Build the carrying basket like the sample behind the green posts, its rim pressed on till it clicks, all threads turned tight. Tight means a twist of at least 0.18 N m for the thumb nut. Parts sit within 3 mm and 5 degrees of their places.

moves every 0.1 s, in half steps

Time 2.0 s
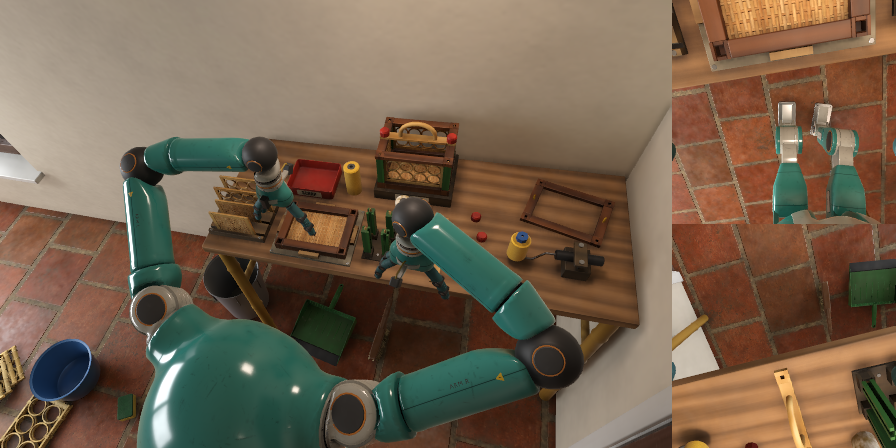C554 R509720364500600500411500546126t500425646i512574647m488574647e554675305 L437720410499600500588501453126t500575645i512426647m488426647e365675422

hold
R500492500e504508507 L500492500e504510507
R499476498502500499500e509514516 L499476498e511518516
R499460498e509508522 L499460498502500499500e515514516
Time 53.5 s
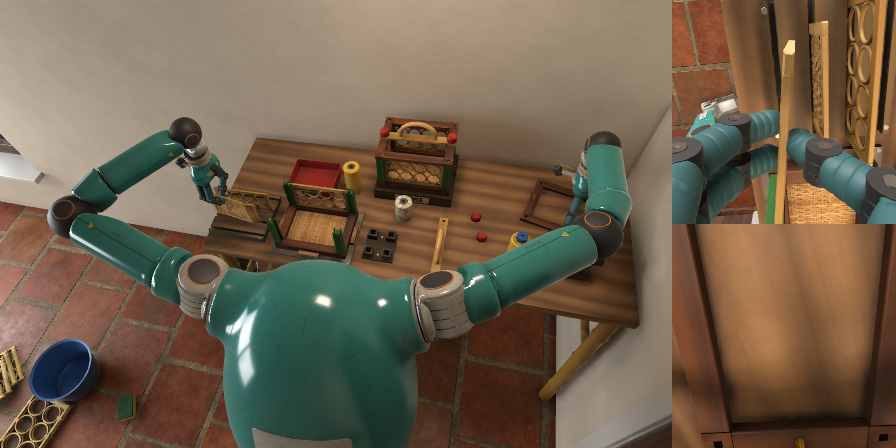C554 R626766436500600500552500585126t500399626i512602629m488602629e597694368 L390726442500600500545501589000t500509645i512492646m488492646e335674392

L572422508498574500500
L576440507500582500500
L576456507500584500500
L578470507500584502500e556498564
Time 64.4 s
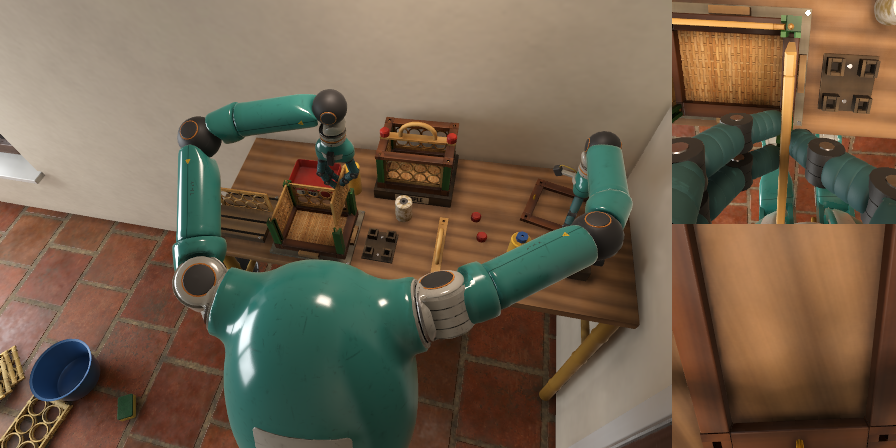C554 R626766436500600500552500585126t500399626i512602629m488602629e597694368 L471712431495600502596505472000t500510644i512493646m488493646e401665431

hold
hold
L500500502
L499504506498498500500
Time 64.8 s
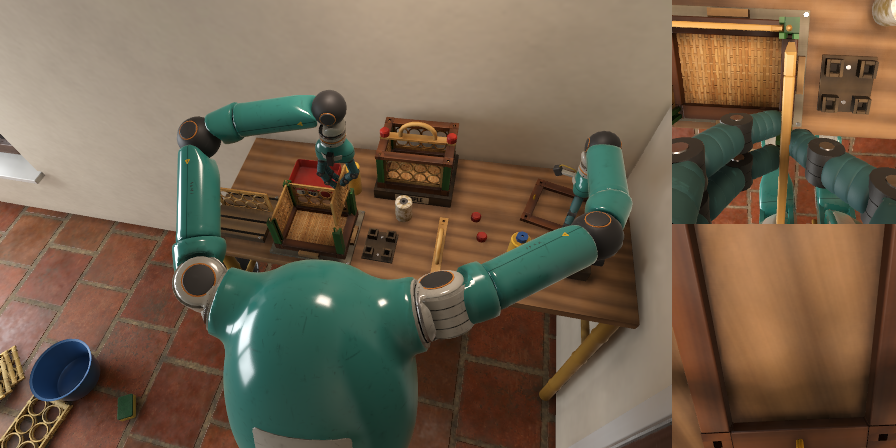C554 R626766436500600500552500585126t500399626i512602629m488602629e597694368 L471712431496600502596505471000t500510644i512493646m488493646e400665431

L497506508
L497508508
L497508506500498500500
L500510502
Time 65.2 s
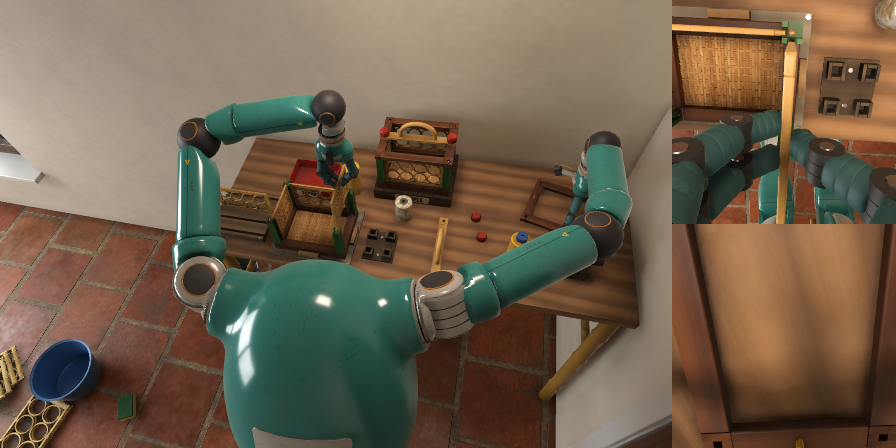C554 R626766436500600500552500585126t500399626i512602629m488602629e597694368 L471713433496600501596504473000t500510644i512493646m488493646e400666432

L500510500
L500510500
L500510500
L500510500
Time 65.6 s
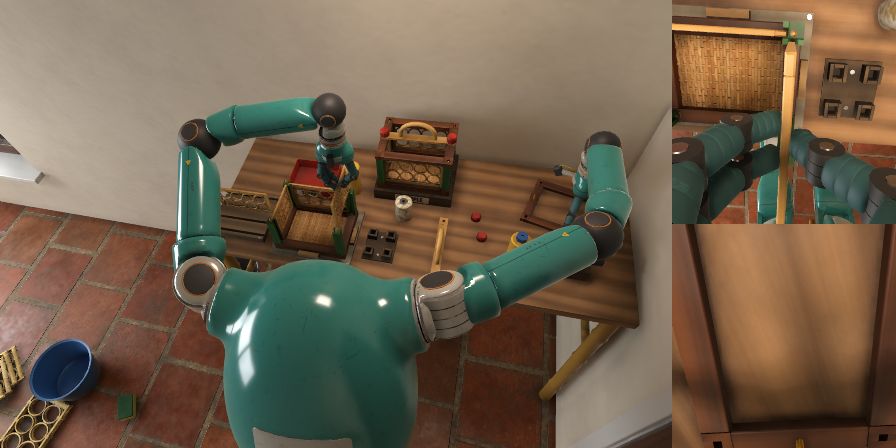C554 R626766436500600500552500585126t500399626i512602629m488602629e597694368 L471715433496600501596504473000t500510644i512493646m488493646e400667432

L500510500
L500510500
L500510500
L500510500
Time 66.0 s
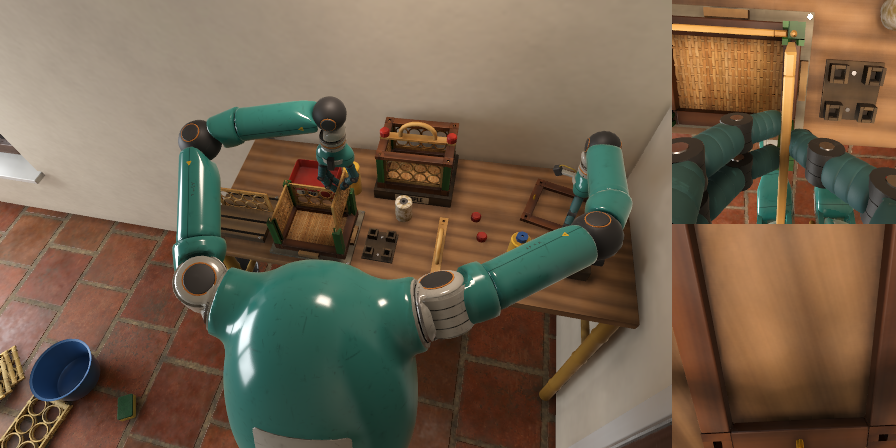C554 R626766436500600500552500585126t500399626i512602629m488602629e597694368 L471718433496600501596504473000t500510644i512493646m488493646e399669432

hold
hold
hold
L500516500
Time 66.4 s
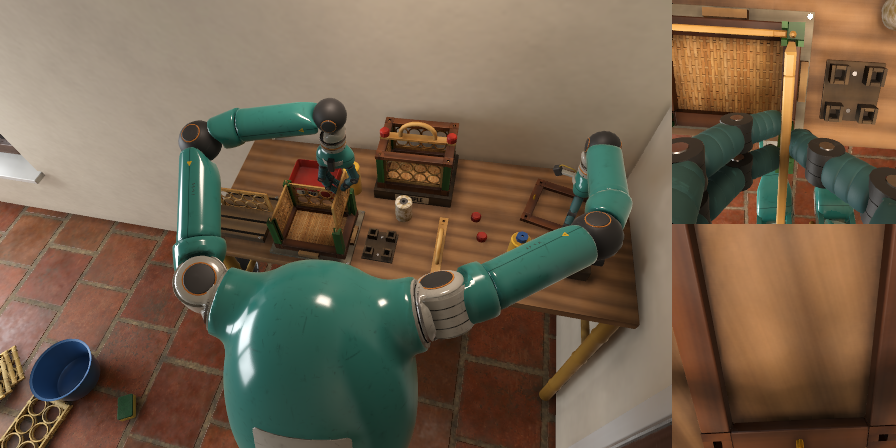C554 R626766436500600500552500585126t500399626i512602629m488602629e597694368 L471718433496600501596504473000t500510644i512493646m488493646e399669432

L500534500
L500548500
L500552500
L500556500
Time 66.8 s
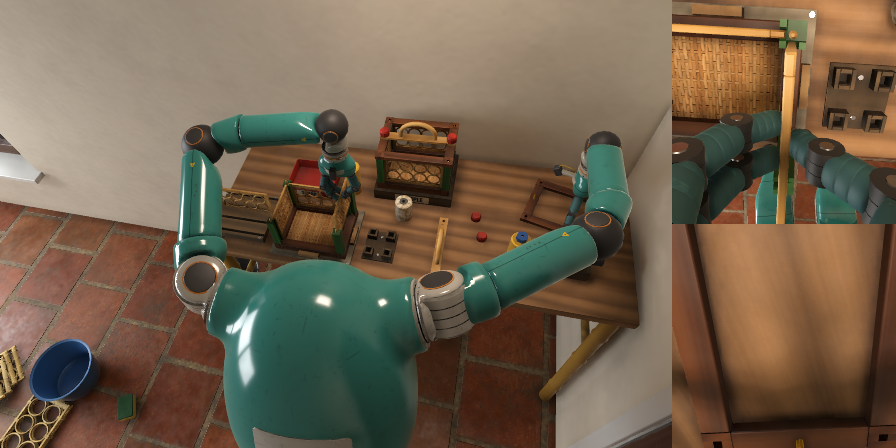C554 R626766436500600500552500585126t500399626i512602629m488602629e597694368 L471728433496600501596505473000t500510644i512493646m488493646e399674434

L500556498
L500554500502502500500
L500548500
L500534498
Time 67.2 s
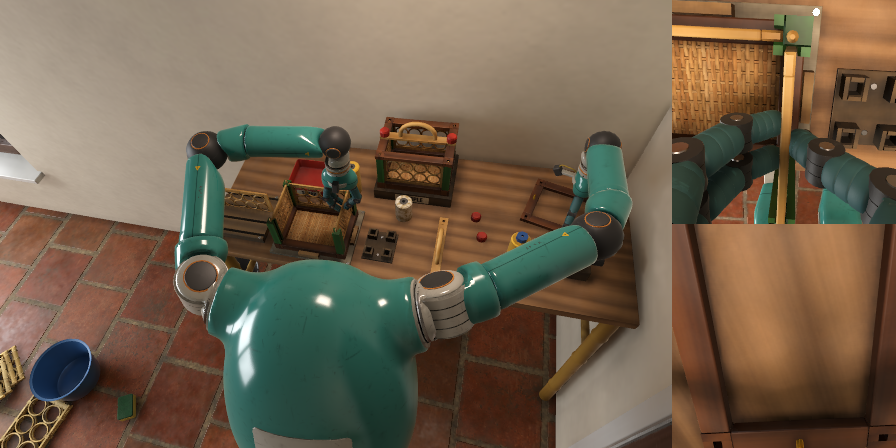C554 R626766436500600500552500585126t500399626i512602629m488602629e597694368 L471739433496600502596505472000t500510644i512493646m488493646e399680435

L500522498
L500510500
hold
hold
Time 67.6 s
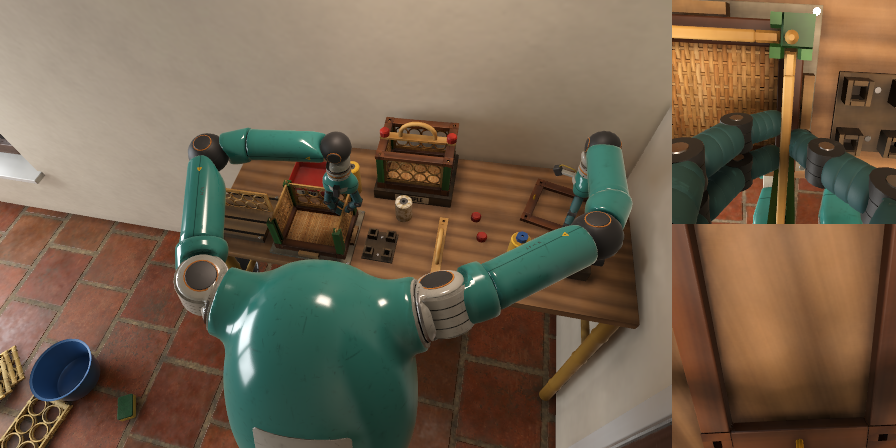C554 R626766436500600500552500585126t500399626i512602629m488602629e597694368 L471742433496600502596505472000t500510644i512492646m488492646e399681435

Lt500486494i500512495m500511496
Lt500495498i500504498m500504498
L498500500t500501500i500499500m500499500
Lt500502500i500498500m500498500
Lt500503500i500497500m500497500
L500494500t500504500i500496500m500496500
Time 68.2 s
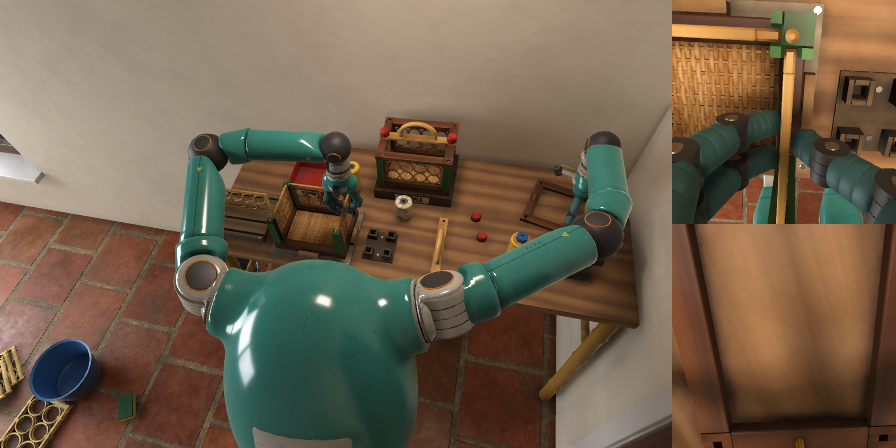C554 R626766436500600500552500585126t500399626i512602629m488602629e597694368 L471742433496600502596505472006t500513645i512490646m488490646e399682435

L496476501500498500500t500508500i500491500m500491500
L487458506500492500500
L457454517498474500500e455468488
L424462530498456500500
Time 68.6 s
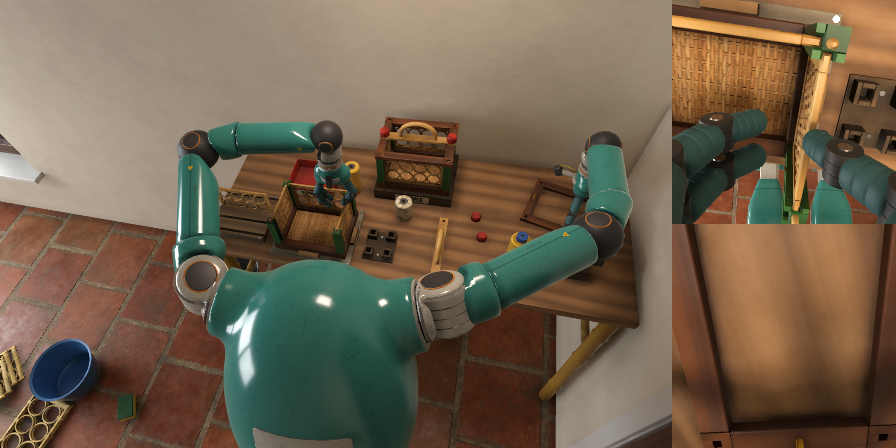C554 R626766436500600500552500585126t500399626i512602629m488602629e597694368 L464734435496600501599504485021t500520645i512482646m488482646e395677434

L403476536500444498500
L396490537500440498500i500499500
L396496539500440500500t500500501
L396498539498440500500
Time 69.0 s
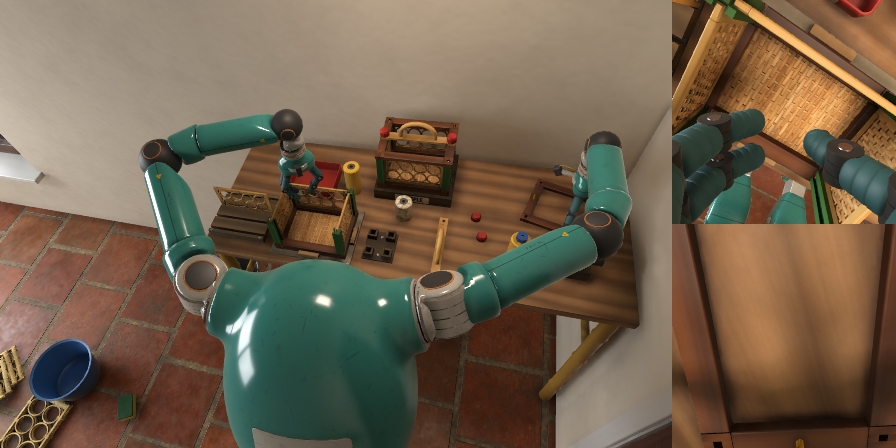C554 R626766436500600500552500585126t500399626i512602629m488602629e597694368 L442731443497600499596503529022t500520645i512481646m488481646e374675428

L396500539500440500500m500499500
L396502539500440500500e426494455
L396504539500440500500
L396506539502442498500
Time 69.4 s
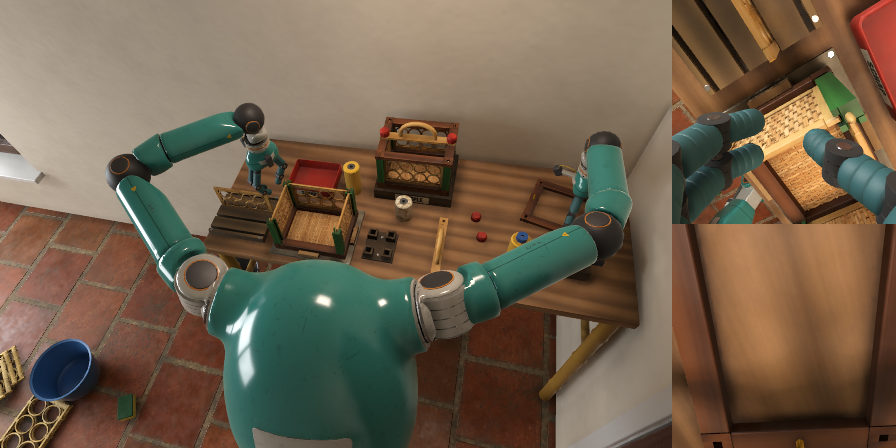C554 R626766436500600500552500585126t500399626i512602629m488602629e597694368 L420732452499600498573502568023t500520646i512481646m488480646e357675418

L396512539502442498500
L398516538502442500500
L403524536502444500500
L411532534502448500500
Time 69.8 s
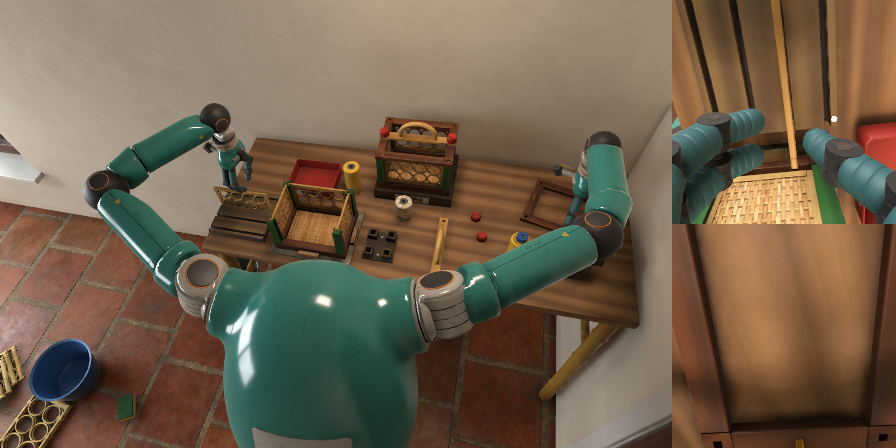C554 R626766436500600500552500585126t500399626i512602629m488602629e597694368 L399736460500600499539500592023t500520646i512481646m488480646e347677409

L439538522500466500500
L472538509500484502500
L491524503
L500508502502498500500
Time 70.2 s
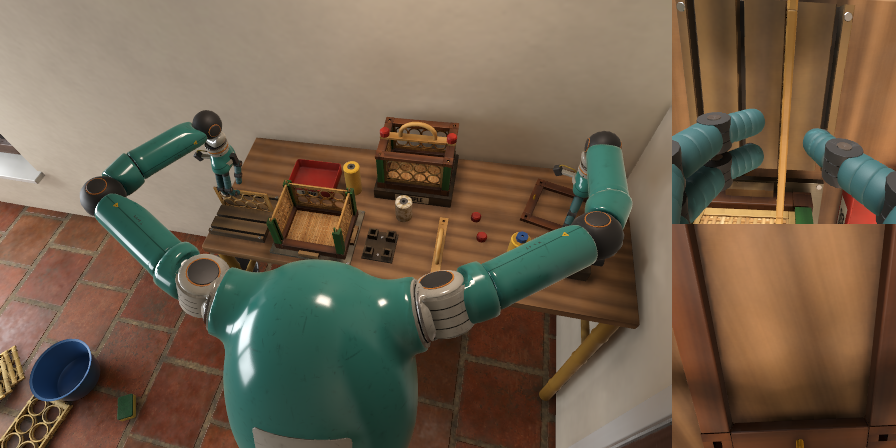C554 R626766436500600500552500585126t500399626i512602629m488602629e597694368 L393742462499600499527501596023t500520646i512481646m488480646e344679407

hold
hold
L502510500500502500500t500495500i500504500m500503500e502496500
L502522500m500504500
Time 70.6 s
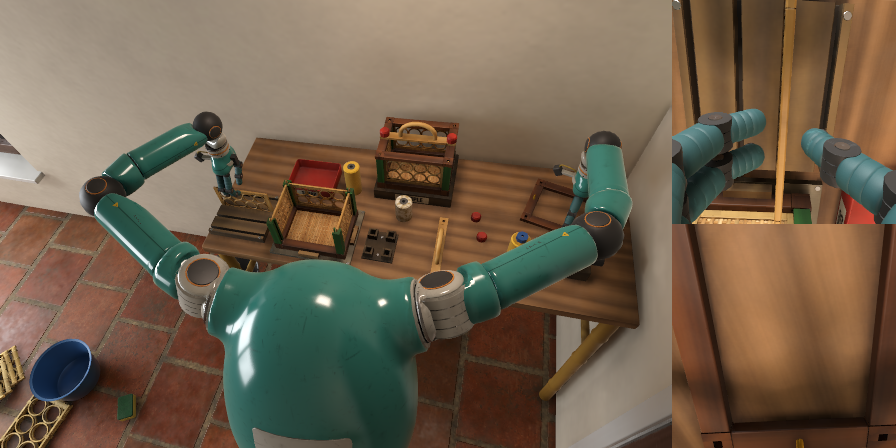C554 R626766436500600500552500585126t500399626i512602629m488602629e597694368 L393744462500600500527500596019t500518646i512482646m488482646e344679407

L502526500500502500500t500494499i500504500m500504500
L500526498t500494500i500504500m500504500
Lt500495500i500504500m500504500
L500504500t500495500i500504500m500504500
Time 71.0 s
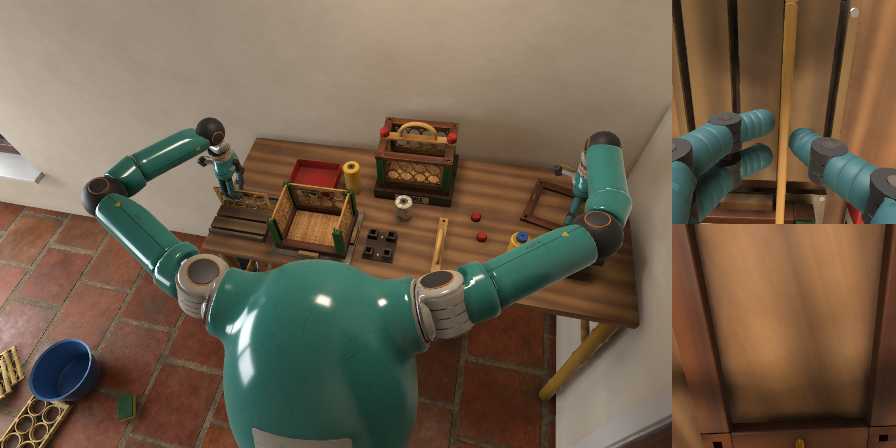C554 R626766436500600500552500585126t500399626i512602629m488602629e597694368 L393748462500600500528500596008t500511646i512487646m488486646e344680407

Lt500495500i500505500m500504500
Lt500495500i500505500m500504500
Lt500500499i500499500m500504500
Lt500496498i500503499m500502499
Lt500488494i500510496m500508496
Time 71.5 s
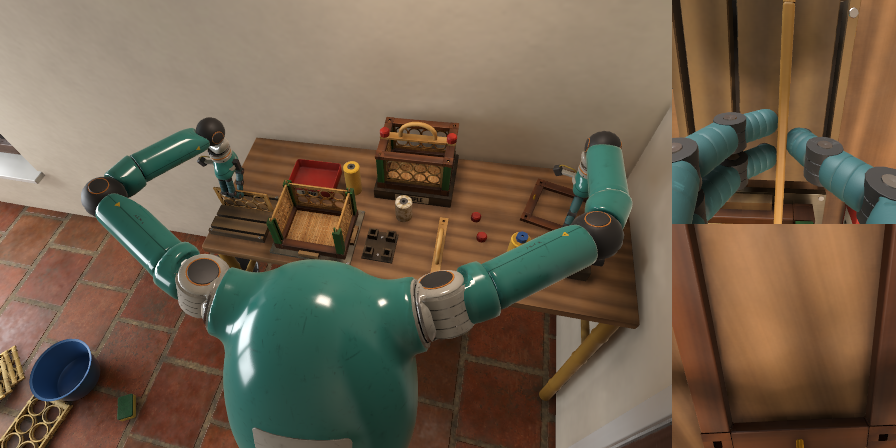C554 R626766436500600500552500585126t500399626i512602629m488602629e597694368 L393748462500600500528500596003t500509646i512489647m488489647e344680407

Lt500480490i500515493m500513494
Lt500479488i500516492m500515493
Lt500480489
hold
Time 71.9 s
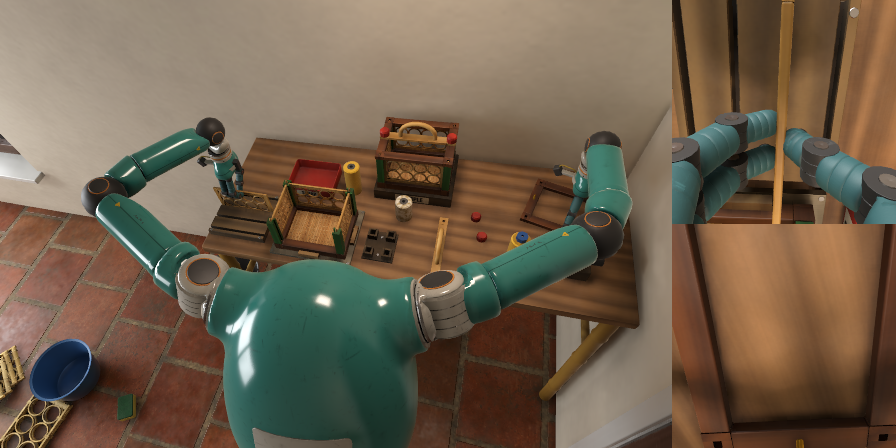C554 R626766436500600500552500585126t500399626i512602629m488602629e597694368 L393748462500600500528500596000t500507645i512490646m488490646e344680407

Li500516493
L500498500
L500490500
L500476502
L500452500
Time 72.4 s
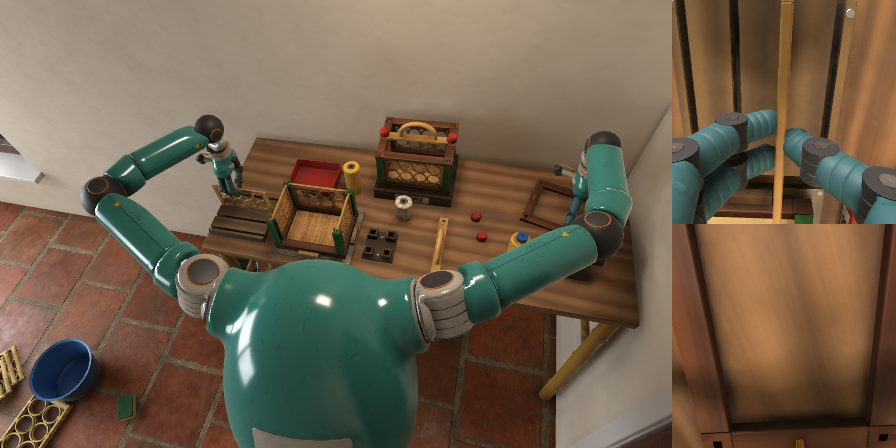C554 R626766436500600500552500585126t500399626i512602629m488602629e597694368 L393744462500600500528500596000t500507645i512490646m488490646e344679407

L502430498
L512414492
L519406485
L531408475
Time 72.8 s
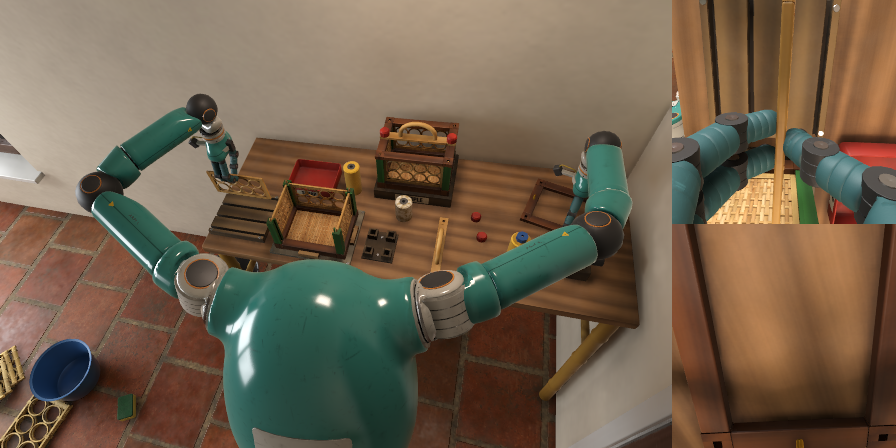C554 R626766436500600500552500585126t500399626i512602629m488602629e597694368 L396726460500600500528500596000t500507645i512490646m488490646e345674406

L540414466498500500500e514468502
L554426458
L563440450498500500500
L570460443
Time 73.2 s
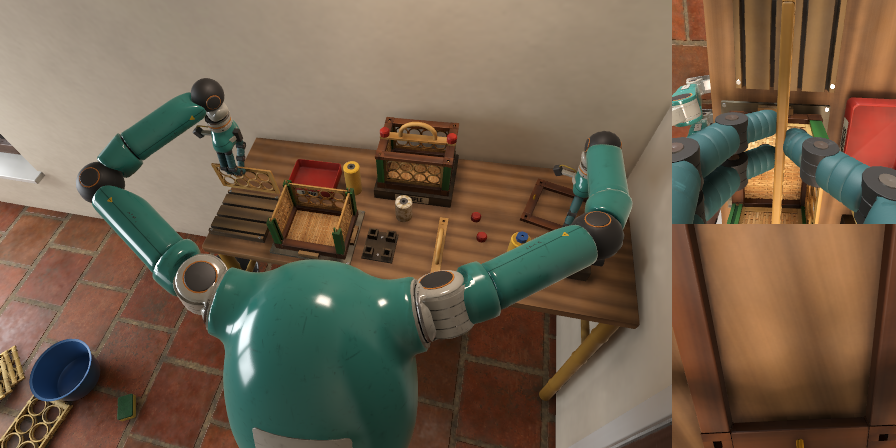C554 R626766436500600500552500585126t500399626i512602629m488602629e597694368 L408711450500600500528500596000t500507645i512490646m488490646e348668407

L575478438498500500500
L580492436496500499500
L580498434e538480525
L580500434496500499500
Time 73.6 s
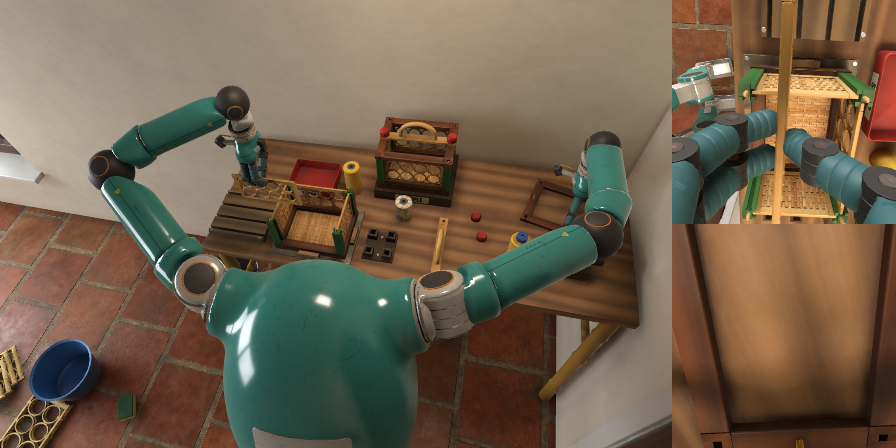C554 R626766436500600500552500585126t500399626i512602629m488602629e597694368 L425709436499600498528502596000t500507645i512490646m488490646e355665412

L580500436
L577502438498500500500
L571506441
L554512456498500500500
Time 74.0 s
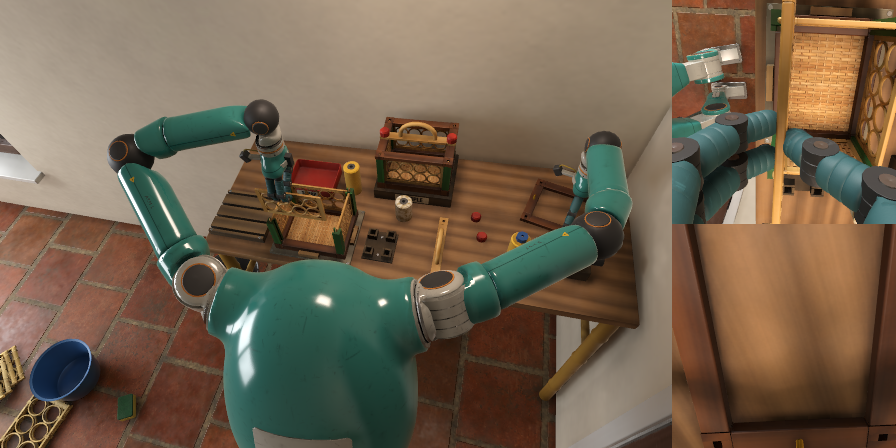C554 R626766436500600500552500585126t500399626i512602629m488602629e597694368 L440710423499600497528503596000t500507645i512490646m488490646e366661419

L535514471
L516510487498500500500
hold
hold
hold
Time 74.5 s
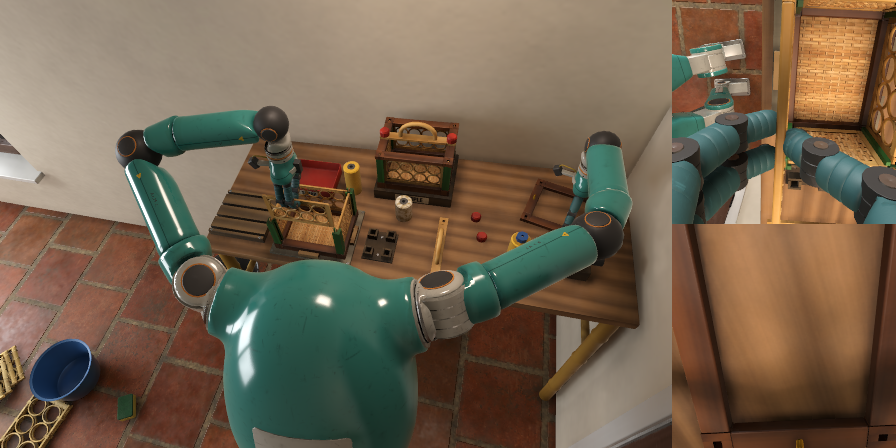C554 R626766436500600500552500585126t500399626i512602629m488602629e597694368 L443712421499600496528504596000t500507645i512490646m488490646e370661421

L500504502498500500500t500482490m500515493
L497508506498500502500
L497510506
L500508502
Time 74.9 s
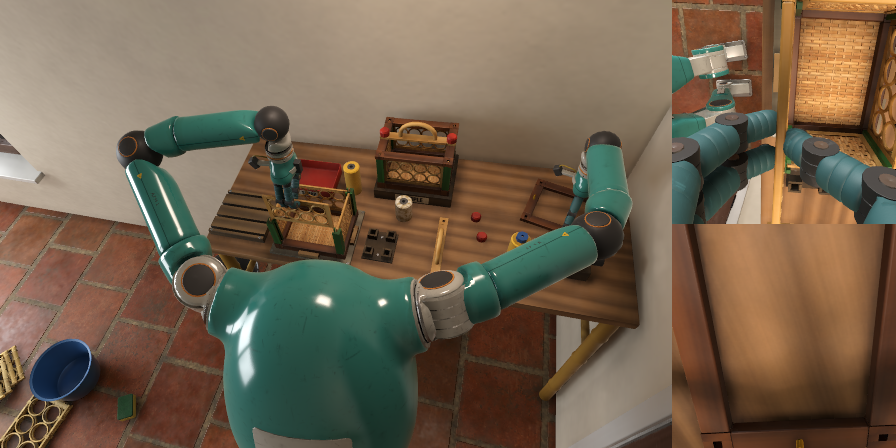C554 R626766436500600500552500585126t500399626i512602629m488602629e597694368 L443713421498600495528505596000t500507645i512490646m488490646e370662421

L500508500
L500510500
L500510500
L500510500
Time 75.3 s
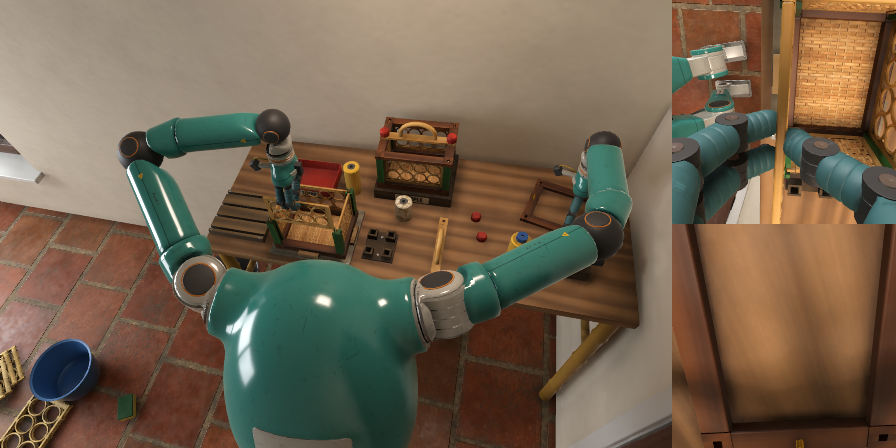C554 R626766436500600500552500585126t500399626i512602629m488602629e597694368 L443715421498600495528505596000t500507645i512490646m488490646e370663422

L500510500
L500510500
L500510498
L500508498
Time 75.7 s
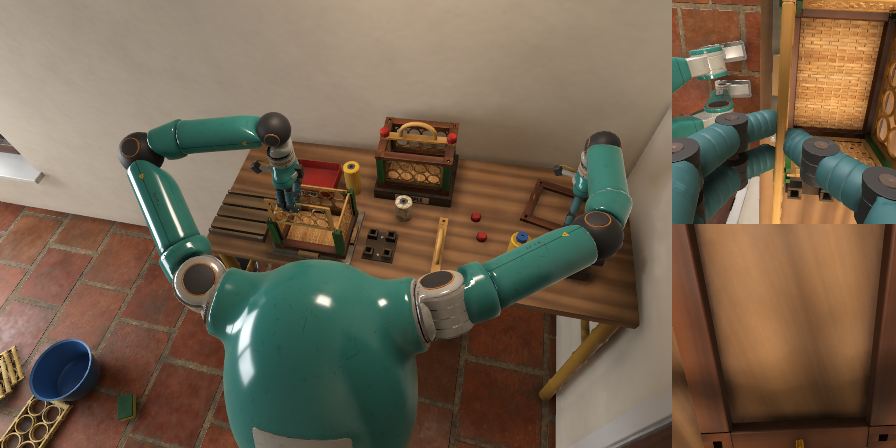C554 R626766436500600500552500585126t500399626i512602629m488602629e597694368 L443717421498600495528505596000t500507645i512490646m488490646e370664422

L500506500
hold
hold
hold
